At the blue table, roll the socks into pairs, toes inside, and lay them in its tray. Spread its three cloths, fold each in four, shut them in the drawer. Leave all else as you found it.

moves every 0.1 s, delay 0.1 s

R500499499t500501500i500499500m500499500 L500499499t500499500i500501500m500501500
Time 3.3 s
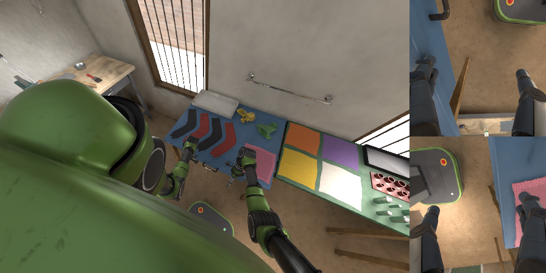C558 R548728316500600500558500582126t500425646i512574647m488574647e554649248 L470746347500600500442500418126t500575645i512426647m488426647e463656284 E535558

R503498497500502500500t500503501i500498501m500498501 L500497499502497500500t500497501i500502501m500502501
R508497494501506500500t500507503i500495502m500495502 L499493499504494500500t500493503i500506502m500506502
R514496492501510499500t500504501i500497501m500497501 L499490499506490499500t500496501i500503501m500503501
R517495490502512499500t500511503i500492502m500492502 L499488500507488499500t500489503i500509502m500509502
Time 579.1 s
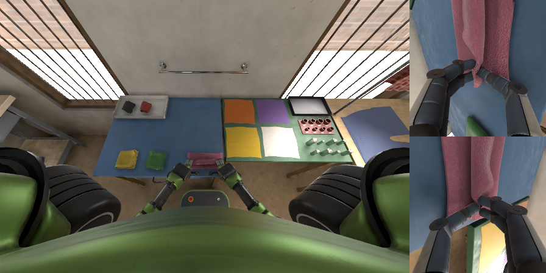C563 R525730317485570570485428568000t500494642i512509645m488509645e574650221 L478730317515570570485571432000t500507642i512489645m488490645e430650220 E500563

R499497503t500489503i500507501m500507501 L501497502t500510503i500495501m500494501
R499497503t500489503i500507501 L501497502t500511503i500494500m500493501
R499497503t500489502i500509501m500509501 L500497502t500510502i500492501m500492501
R499496502t500494501i500505501m500505501 L500497502
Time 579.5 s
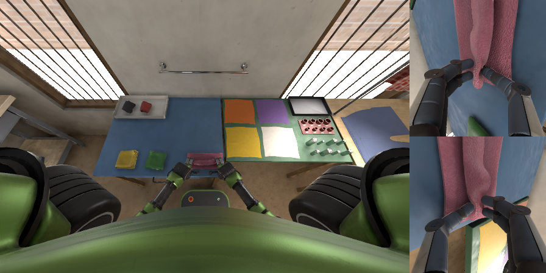C563 R525729318485570570485428568014t500484645i512515646m488515646e574650221 L479729318515570570485571432015t500517645i512484646m488485646e431650221 E500563

R499496502t500494500i500506500m500506500 L500497502t500505500i500495500m500494500
R500497502i500504500 L501497502t500504500i500496500
R500497503t500495500i500506500m500506500 L501497502t500505500i500495500m500495500
R500497503i500504500m500504500 L501497503t500504500i500495500m500496500
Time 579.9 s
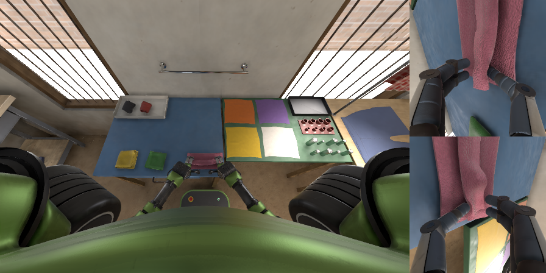C563 R525728318485570570485428568027t500477645i512521646m488521646e573650221 L479728319515570570485571432028t500523645i512478646m488478646e431650221 E500563

R499497503t500494500i500506500m500506500 L501497503t500505500i500495500m500495500
R499497502t500496500i500504500m500504500 L500497503t500504500i500496500m500496500
R499497502t500494500i500506500m500506500 L500497502t500505500i500495500m500495500
R500497502t500496500i500504500m500504500 L500497502t500504500i500496500m500496500
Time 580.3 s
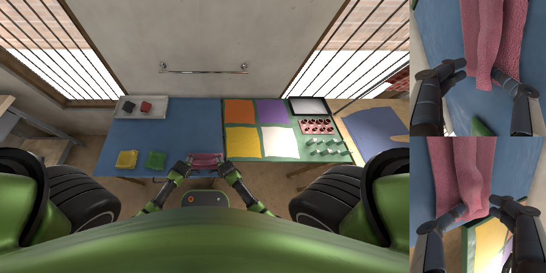C563 R525727319485570570485428568038t500472646i512527646m488527647e573650222 L479727320516570570485571432038t500528645i512473647m488473646e432650221 E500563

R500497503t500494500i500505500m500506500 L501497502t500505500i500495500m500494500
R499497502t500496500i500504500m500504500 L501497502i500496500m500496500
hold
R500499500 L500498501
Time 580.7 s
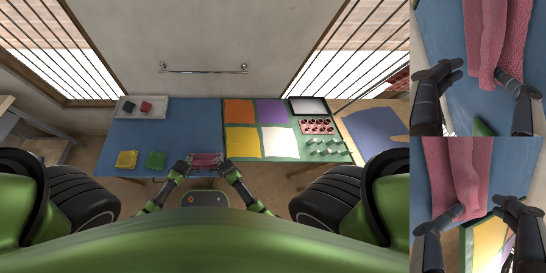C563 R524726320485570570486428568049t500467645i512532647m488532647e572650222 L479726320515570570485571431048t500533645i512468647m488468646e432650222 E500563

hold
hold
hold
R500499496 L500500496
R501499493 L499500492
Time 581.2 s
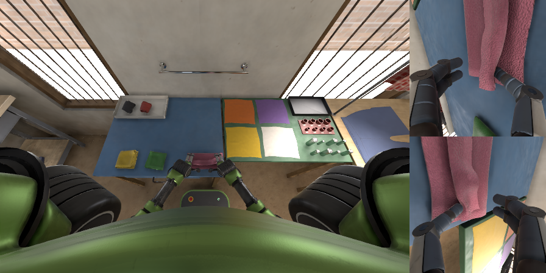C563 R524726320485570570486428568050t500466645i512533646m488533647e572650222 L479725321515570570485571431049t500534645i512467647m488467646e432650222 E500563

R501500489 L499500489
R502500488 L498500487
R502500487 L498500487
R501500488 L498500489
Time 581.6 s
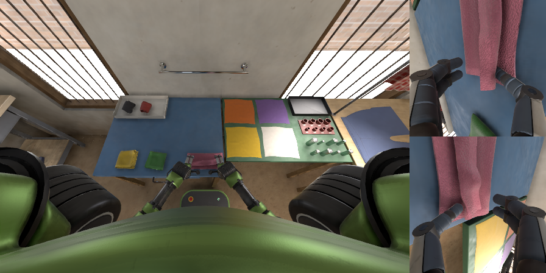C563 R525726317485570570486428568050t500466645i512533646m488533647e574650220 L479726317515570570485571432049t500534645i512467647m488467646e430649220 E500563

L499500493
L500500496
hold
hold
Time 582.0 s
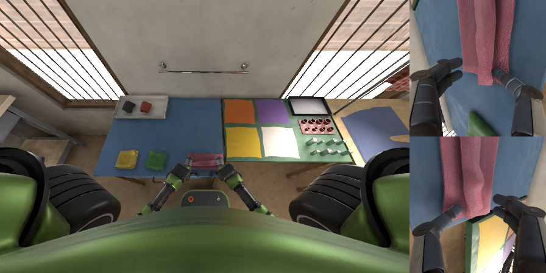C563 R525726315485570570486428568050t500466645i512533646m488533647e576649219 L478726315515570570485571432049t500534645i512467647m488467646e428648219 E500563

hold
R499500500497503501500t500499500i500501500m500501500 L500500500497498499500t500501500i500499500m500499500
R498500502493505502500t500498500i500502500m500502500 L501500500494495498500t500502500i500498500m500498500
R497500504490506503500 L502500500491493497500
R497501505488507503500t500497500i500502500m500503500 L501501501490492497500t500502500i500498500m500498500
